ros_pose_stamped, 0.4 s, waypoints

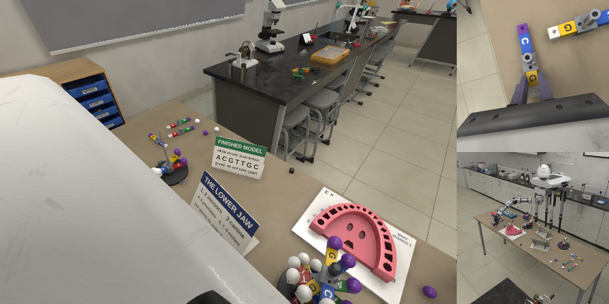R 808 -334 19, -3 -48 -88, -100 8 -1, 21. Base. Head 44 43. Camera 230 57 660, 53 51 -68, 69 -72 0
pose: {position: {x: 0.8081, y: -0.3343, z: 0.0195}, orientation: {x: 0.656, y: -0.712, z: 0.172, w: 0.181}}
gripper: {position: 0.0211}
base: {forward: 0.0000, left: 0.0000, turn_left: 0.000}
head: {pan: 0.765, tilt: 0.750}

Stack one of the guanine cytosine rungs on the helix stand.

pose: {position: {x: 0.8073, y: -0.3336, z: 0.0305}, orientation: {x: 0.659, y: -0.709, z: 0.172, w: 0.181}}
gripper: {position: 0.0004}
base: {forward: 0.0000, left: 0.0002, turn_left: 0.000}
